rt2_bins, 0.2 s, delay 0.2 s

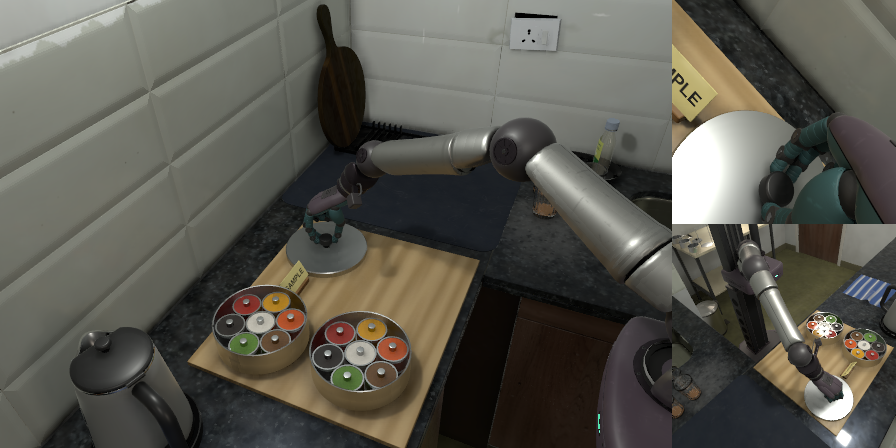R 749 -257 51, 0 0 -100, 96 27 0, 24, tips 15 27 124, 24 66 125, 6 66 125, -10 40 65, -21 40 59. Base. Camera 267 593 834, 37 -70 -61, -90 -44 -5

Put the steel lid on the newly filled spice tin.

0 128 128 145 128 128 134 232 128 128 128 128 127 128 128 127 128 128 128 127 129 129 127 128 128 128
